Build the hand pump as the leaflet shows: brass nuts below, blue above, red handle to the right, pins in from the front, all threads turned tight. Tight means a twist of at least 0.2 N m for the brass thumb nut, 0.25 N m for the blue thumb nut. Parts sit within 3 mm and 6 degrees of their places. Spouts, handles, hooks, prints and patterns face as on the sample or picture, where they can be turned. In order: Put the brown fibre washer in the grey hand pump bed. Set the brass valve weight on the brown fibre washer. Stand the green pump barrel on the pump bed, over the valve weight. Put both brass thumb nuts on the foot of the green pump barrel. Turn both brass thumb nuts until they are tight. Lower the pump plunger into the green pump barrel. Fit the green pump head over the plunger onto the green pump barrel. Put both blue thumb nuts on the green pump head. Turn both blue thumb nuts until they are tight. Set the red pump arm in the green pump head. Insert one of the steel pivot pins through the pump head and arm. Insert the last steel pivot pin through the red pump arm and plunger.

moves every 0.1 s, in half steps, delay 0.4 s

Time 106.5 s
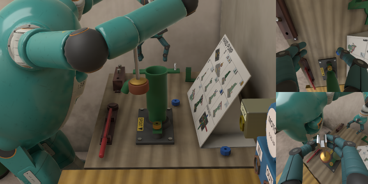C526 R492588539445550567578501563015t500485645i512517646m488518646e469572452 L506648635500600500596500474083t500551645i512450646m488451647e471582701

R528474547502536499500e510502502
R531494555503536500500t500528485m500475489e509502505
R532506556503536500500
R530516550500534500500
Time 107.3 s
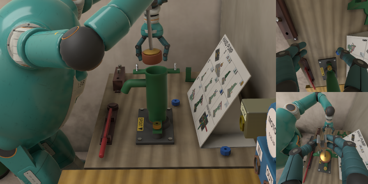C526 R503572557488550586599501513015t500485645i512517646m488518646e467570451 L506648635500600500596500474083t500551645i512450646m488451647e471581701

R501500502
hold
hold
R496506501500502500500
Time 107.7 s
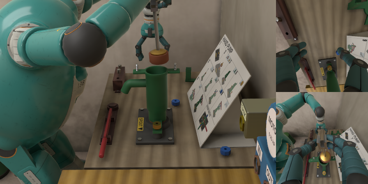C526 R507576564502550587600500497015t500485645i512517646m488518646e468569453 L506648635500600500596500474083t500551645i512450646m488451647e471581701

R491516502501504502500
R490524500500504503500
R491528502500504503500
R494530502
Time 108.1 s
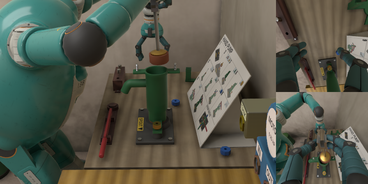C526 R508576565503550587600501496015t500485645i512517646m488518646e469569453 L506648635500600500596500474083t500551645i512450646m488451647e471581701

R498528501
R502530499
R502536499
R499550498e496510495
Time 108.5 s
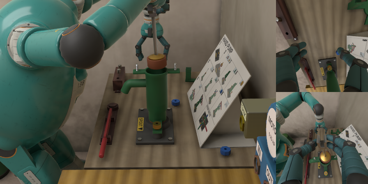C526 R506581565505550587600502493015t500485645i512517646m488518646e467570451 L506648635500600500596500474083t500551645i512450646m488451647e471581701

R500568500
R500570500498500501500
R500572500
R500572500
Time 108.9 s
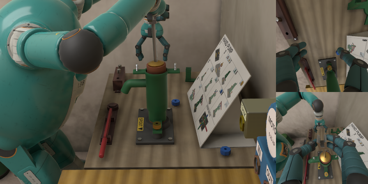C526 R506587565505549587600502493015t500485645i512517646m488518646e467572450 L506648635500600500596500474083t500551645i512450646m488451647e471581701

R500572500
R500568500
R500562500
R500550500
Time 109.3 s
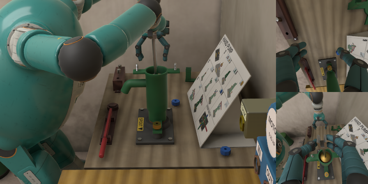C526 R506600565505549587600503493015t500485645i512517646m488518646e466576449 L506648635500600500596500474083t500551645i512450646m488451647e471581701

R499540498
R499530498
R500522500t500527486i500477489
R500514500
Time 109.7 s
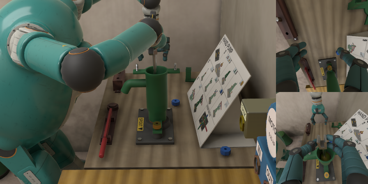C526 R506613565505549587600503493015t500485645i512517646m488518646e467582449 L506648635500600500596500474083t500551645i512450646m488451647e471581701

hold
R497510500
Re501494502
hold
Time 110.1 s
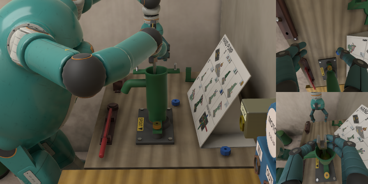C526 R506618565505549587600503493015t500485645i512517646m488518646e467585449 L506648635500600500596500474083t500551645i512450646m488451647e471581701

hold
R500508500498496501500
R504504499498494501500
R506502501500494500500
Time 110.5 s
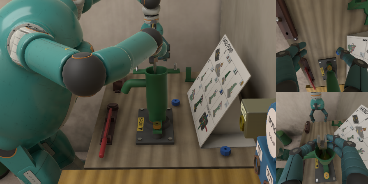C526 R506618565505549587600503493015t500485645i512517646m488518646e467584449 L506648635500600500596500474083t500551645i512450646m488451647e471581701

R507500502500494497500
R506500501
R503500500500498500500
hold
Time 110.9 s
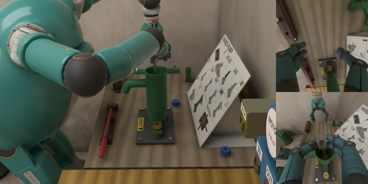C526 R506618565503549587600503495015t500485645i512517646m488517646e468585449 L506648635500600500596500474083t500551645i512450646m488451647e471581701

hold
Rt500515494i500488495m500487495
R500502500t500501500i500499500m500499500
Rt500499500i500501500m500501500
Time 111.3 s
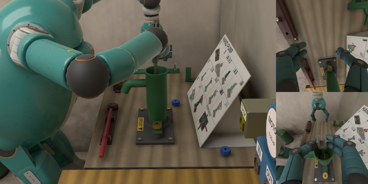C526 R507618565501549587600503497015t500485645i512517646m488517646e469586450 L506648635500600500596500474083t500551645i512450646m488451647e471581701

Rt500498500i500503500m500503500
Rt500497499i500504500m500504500
Rt500492499i500508500m500508500
Rt500490499i500506500m500506500
Rt500493500
hold
Rt500500501
hold
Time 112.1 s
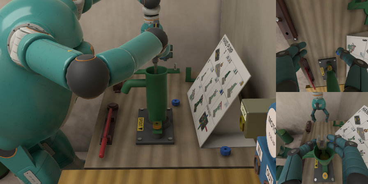C526 R507618565501549587600503497025t500479645i512522646m488522646e469586450 L506648635500600500596500474083t500551645i512450646m488451647e471581701

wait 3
R501496494 L503500500500504500500
R501494489 L507502502500508500500
R500488477 L512504506500516500500
R499484467497500500500t500498500i500503500m500503500 L516504507501524502500
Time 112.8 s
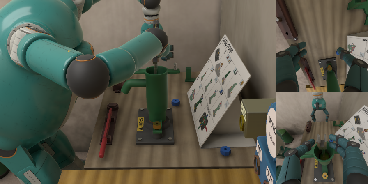C526 R507618565501549587600503497036t500473646i512526646m488526646e469586450 L506648635500600500596500474083t500551645i512450646m488451647e471581701

R499480457494500499500 L519504508501530502500
R497482451490500500500i500502500m500502500 L520506509500534500500
R494488448482500499500 L523506510500536500500
R494492448474500500500 L524506511500536500500
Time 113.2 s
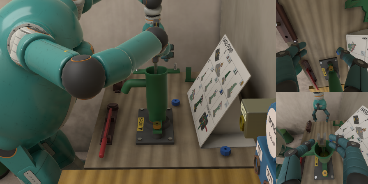C526 R507616561501549587600503497036t500473646i512526646m488526646e467585448 L508649636500600500594500465083t500551645i512450646m488451647e471582701

R494496448470500501500 L524506511500536500500
R493500447467500501500 L524506511500536500500
R493502447466500502500 L523506510500536500500
R491502448466500502500 L523506510500536500500
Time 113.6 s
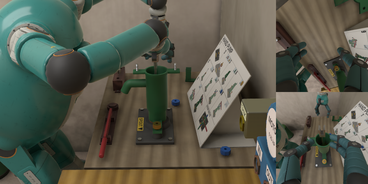C526 R506613551501558581600502497040t500471646i512528646m488528646e460581445 L513650638500600500582500442083t500551645i512450646m488451647e472583701

R491502448464500500500e491474502 L523506510500536500500e506498495
R493500447464500500500 L523506510500536500500
R493500447466500499500 L524504511500536500500
R491502448466500499500 L524506511500536500500
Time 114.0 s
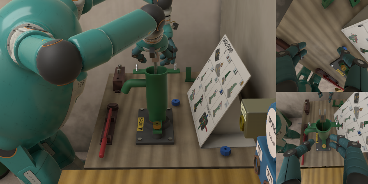C526 R505614538501576565600502496040t500471646i512528646m488528646e456575444 L518651640500600500563500422083t500551645i512450646m488451647e473584700

R491502448466500502500 L523506510500536500500
R491502448466500502500 L523506510500536500500
R491504448464500500500 L523506510500536500500
R493504449466500499500 L523506510500536500500
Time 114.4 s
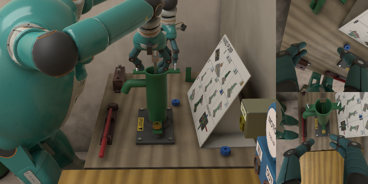C526 R503614526501590543600501496040t500471646i512528646m488528646e454570444 L524652642500600500539500408083t500551645i512450646m488451647e475585699

R493502457470500501500 L524506511500536500500
R494502464476500502500 L524506511500536500500
R496502473483500501500 L523506510500536500500
R497500484487500500500 L523506510500536500500
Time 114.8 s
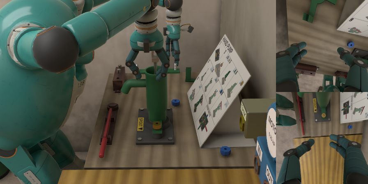C526 R501615514501598518600500496040t500471646i512528646m488528646e455568445 L529654644500600500512500401083t500551645i512450646m488451647e476586698

R499500493 L523506510500536500500
L523506510500536500500
L523506510500536500500
L524506511500536500500
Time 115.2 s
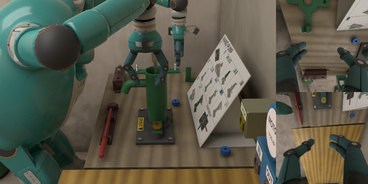C526 R500615506500600502600500496040t500471646i512528646m488528646e456567446 L534655647500600500485500401083t500551645i512450646m488451647e478588697

L524506511500536500500
L523506510502536499500
L523504510502536499500
L523504510500536500500
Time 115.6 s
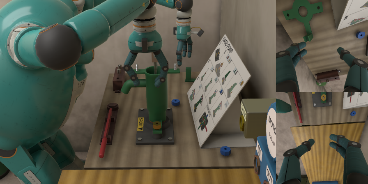C526 R500615505500600500600500496040t500471646i512528646m488528646e456567446 L539656649500600499458499409083t500551645i512450646m488451647e480589695

L523506510500536500500e510500490
L524506511500536500500e510498490
L524506511500536500500
L523508510501536502500
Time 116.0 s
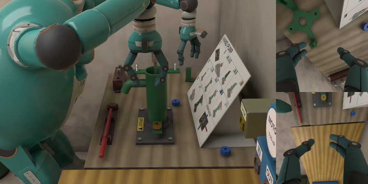C526 R500615505500600500600500496040t500471646i512528646m488528646e456567446 L545657651500600500435500424083t500551645i512450646m488451647e482591693

L523504510500536500500
L523506510500536500500
L523506510500536500500
L524504511500536500500
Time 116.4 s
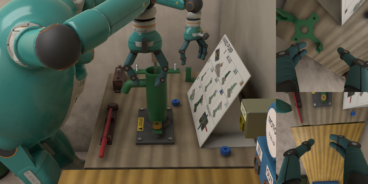C526 R500616506500600500600500496040t500471646i512528646m488528646e456567446 L550659653500600500417500444083t500551645i512450646m488451647e485591691

L523506510500536500500
L523506510500536500500
L523506510500536500500
L523506510500536500500
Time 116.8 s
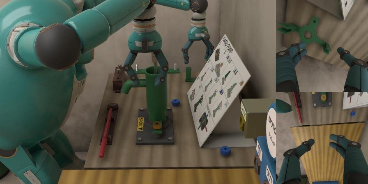C526 R500615506500600500600500496040t500471646i512528646m488528646e456567446 L555660655500600500405500469083t500551645i512450646m488451647e487593688

L520506509500532500500
L518504509500526500500
L512502506500520500500
L507502502500512500500
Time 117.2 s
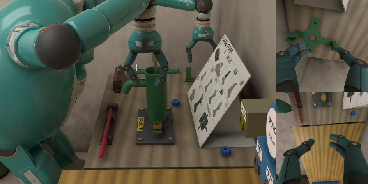C526 R500615506500600500600500496040t500471646i512528646m488528646e456567446 L561661658500600500400500496083t500551645i512450646m488451647e490594685

L504500502
hold
hold
hold
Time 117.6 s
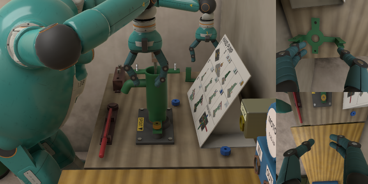C526 R500615506500600500600500496040t500471646i512528646m488528646e456567446 L564662659500600500401500515083t500551645i512450646m488451647e493596682

L503506497
L506514495
L509526495500502500500
L507536497
L504544499
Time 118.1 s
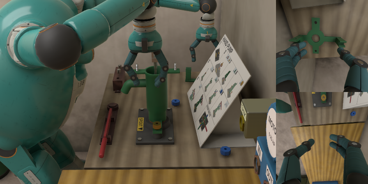C526 R500615506500600500600500496040t500471646i512528646m488528646e456567446 L564662659500600500401500515083t500551645i512450646m488451647e493596681

L502548499
L500544500
L499536498
L500526500
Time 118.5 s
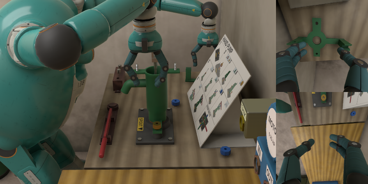C526 R500615505500600500600500496040t500471646i512528646m488528646e456567446 L566669658500600500401500516083t500551645i512450646m488451647e494598679

L500514500t500503500i500497500m500497500
L500506500t500512500i500489500m500488500
Lt500519500i500481500m500481500
Li500483500m500483500
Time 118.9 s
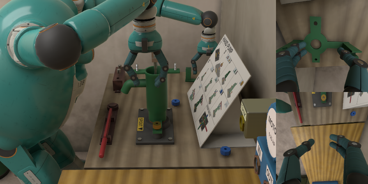C526 R500615506500600500600500496040t500471646i512528646m488528646e456567446 L566678658500600500401500516083t500551645i512450646m488451647e495603677

Lt500511500i500487499m500487499
Lt500515498i500488498m500488498
Lt500518496i500487497m500487497
Lt500520494i500487496m500487496
